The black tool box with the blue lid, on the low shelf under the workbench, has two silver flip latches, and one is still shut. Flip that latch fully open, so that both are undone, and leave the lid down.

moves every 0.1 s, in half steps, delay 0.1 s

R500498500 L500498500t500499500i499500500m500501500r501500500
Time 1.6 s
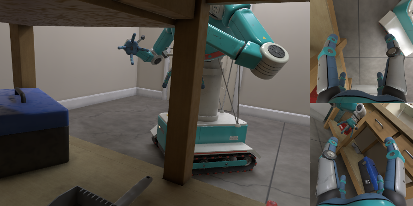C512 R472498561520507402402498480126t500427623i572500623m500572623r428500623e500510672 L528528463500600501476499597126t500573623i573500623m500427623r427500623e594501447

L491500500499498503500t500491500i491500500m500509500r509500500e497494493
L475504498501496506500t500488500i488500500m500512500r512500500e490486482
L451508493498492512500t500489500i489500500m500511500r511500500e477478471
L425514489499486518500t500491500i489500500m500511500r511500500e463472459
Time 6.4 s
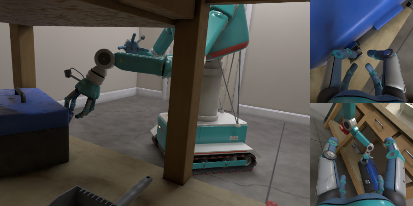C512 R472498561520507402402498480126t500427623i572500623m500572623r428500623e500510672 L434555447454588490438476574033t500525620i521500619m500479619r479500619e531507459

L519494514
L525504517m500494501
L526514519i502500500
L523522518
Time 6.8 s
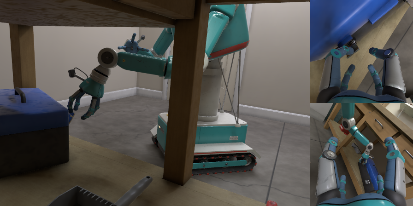C512 R472498561520507402402498480126t500427623i572500623m500572623r428500623e500510672 L438555451456589491437476574052t500533623i533500623m500468623r467500623e534508459

L521528517
L518534512
L513534510
L509532505
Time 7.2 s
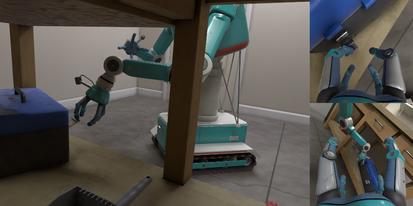C512 R472498561520507402402498480126t500427623i572500623m500572623r428500623e500510672 L442562454456589491437476574053t500533623i533500623m500467623r467500623e538512462

L503524503
L503512501
L501502502
hold
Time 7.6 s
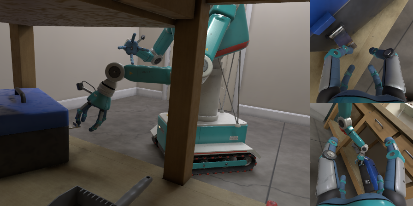C512 R472498561520507402402498480126t500427623i572500623m500572623r428500623e500510672 L443566454455589491437476574053t500533623i534500623m500467623r467500623e539513463

hold
L512492508
L527482517t500505500i504500501m500496500r496500500e526506491
L544460527t500513500i513500500m500487500r487500500
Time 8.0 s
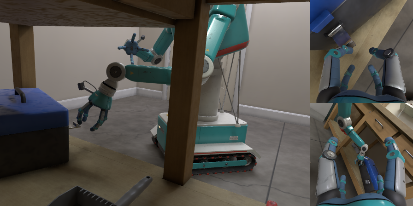C512 R472498561520507402402498480126t500427623i572500623m500572623r428500623e500510672 L443566455455589491437476574053t500533623i534500623m500467623r467500623e540513463

L559442535t500521500i520500500m500479500r479500500
L569432540t500525500i526500500m500474500r474500500
L574432540t500527500i528500500m500472500r472500500
L569438533t500517500i522500499m500478499r478500499e552502490
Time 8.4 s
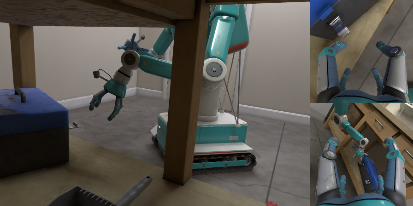C512 R472498561520507402402498480126t500427623i572500623m500572623r428500623e500510672 L457554463455589491437476574098t500556624i555500624m500445624r445500624e551516461

L559448527t500509500e543498488
L542464517t500505499
L526480510
L512490503
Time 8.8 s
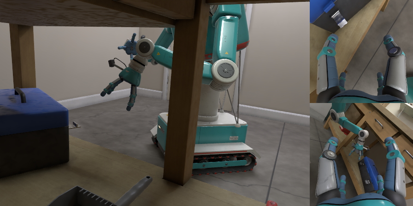C512 R472498561520507402402498480126t500427623i572500623m500572623r428500623e500510672 L469545468455589491437476574126t500571623i573500623m500427623r427500623e561516460

L503494501t500501500
hold
hold
hold
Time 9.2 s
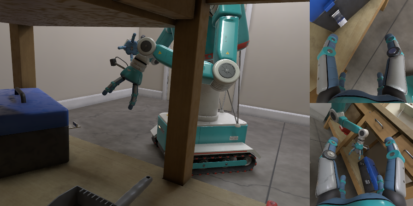C512 R472498561520507402402498480126t500427623i572500623m500572623r428500623e500510672 L469544468456589491437476574126t500573623i573500623m500427623r427500623e562516460

hold
hold
hold
hold
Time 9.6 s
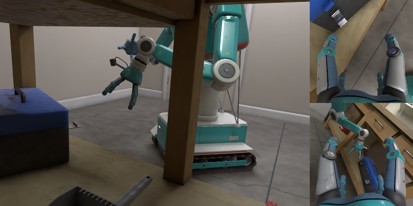C512 R472498561520507402402498480126t500427623i572500623m500572623r428500623e500510672 L469544468456589491437476574126t500573623i573500623m500427623r427500623e562516460

hold
hold
hold
hold
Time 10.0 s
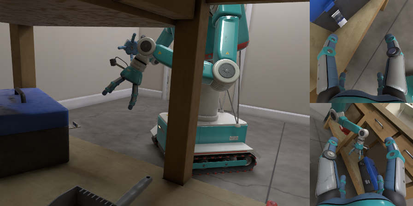C512 R472498561520507402402498480126t500427623i572500623m500572623r428500623e500510672 L469544468456589491437476574126t500573623i573500623m500427623r427500623e562516460

hold
hold
hold
hold
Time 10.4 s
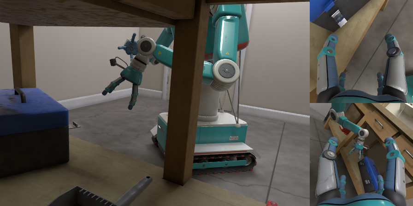C512 R472498561520507402402498480126t500427623i572500623m500572623r428500623e500510672 L469544468456589491437476574126t500573623i573500623m500427623r427500623e562516460

hold
hold
hold
hold
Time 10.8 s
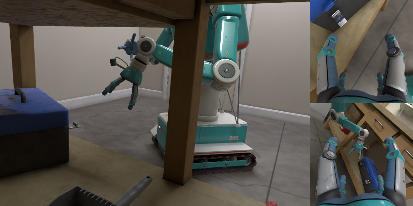C512 R472498561520507402402498480126t500427623i572500623m500572623r428500623e500510672 L469544468456589491437476574126t500573623i573500623m500427623r427500623e562516460

done
